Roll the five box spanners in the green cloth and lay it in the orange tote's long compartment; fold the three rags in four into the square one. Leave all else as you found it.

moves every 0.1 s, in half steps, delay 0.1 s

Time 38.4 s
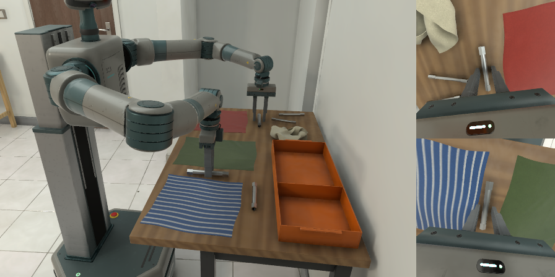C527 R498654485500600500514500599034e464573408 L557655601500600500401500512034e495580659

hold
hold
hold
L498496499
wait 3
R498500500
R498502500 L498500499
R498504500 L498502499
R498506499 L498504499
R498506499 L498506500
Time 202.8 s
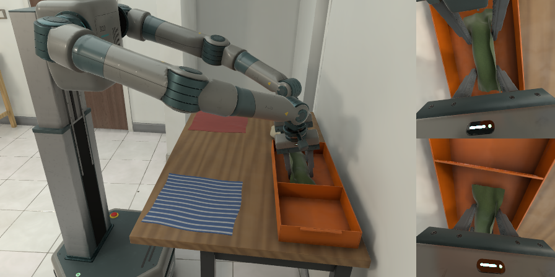C527 R576652478524595517403522513057e482562438 L579653499518595476403522513057e503564568

R499502502500500498506 L497502503500500500507
hold
R499504502500500498509 L497504503500500500508
hold
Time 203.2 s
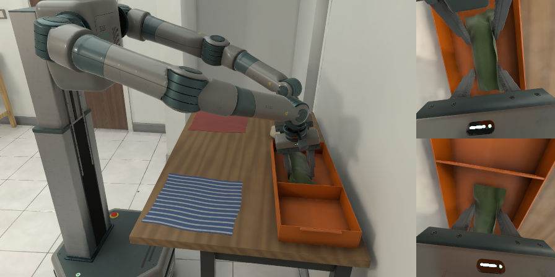C527 R576652478525595517404523513072e482562438 L579652499518595476403522513071e503564567

R499508502500500500508 L497506503500500498508
hold
R499508502500500500509 L497506503500500498509
R499506502 L499504502
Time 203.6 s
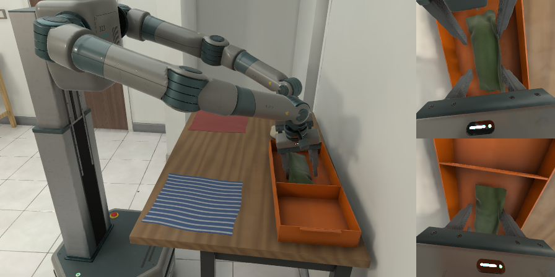C527 R576652477524595517403522513087e483562439 L580652500518595476403522513087e503564567

hold
hold
R497506503
hold
hold
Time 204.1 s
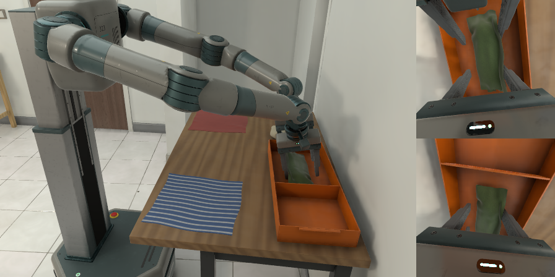C527 R576652477524595517403522513087e483562439 L580652499518596476403521513088e503564566

hold
R497500503 L497498503
R497494503 L497492503
R491488504 L490486502
R485482506 L484480504
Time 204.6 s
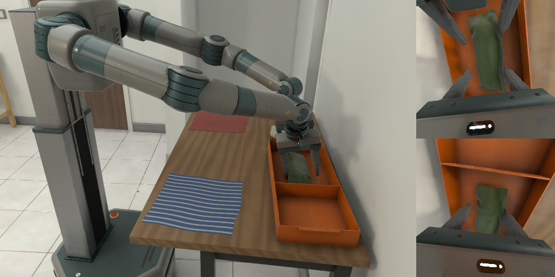C527 R576651477524596517403522513088e483561438 L580652499518595476403522513088e503564568

R481468505 L479468505
R481456505 L477458508
R478442503 L477442506
R475432506e497460478 L475430506
